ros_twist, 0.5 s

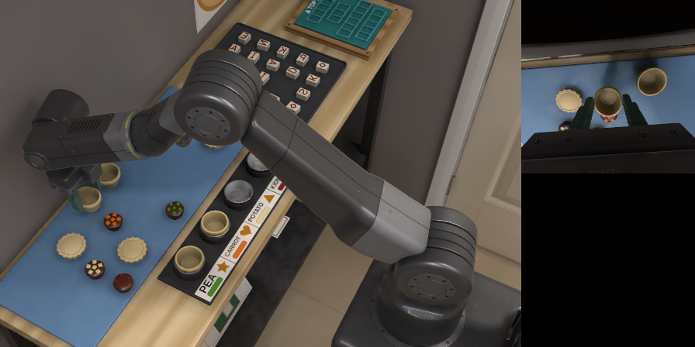R 710 87 71, 1 0 -100, 0 -100 0, 47. Base. Camera 13 663 1226, 29 -54 -79, -88 -48 0

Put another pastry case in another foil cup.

twist: {linear: {x: -0.150, y: -0.110, z: 0.020}, angular: {x: 0.01, y: 0.01, z: -0.02}}
gripper: {position: 0.045}
cmd_vel: {linear: {x: 0.000, y: 0.000}, angular: {z: 0.000}}
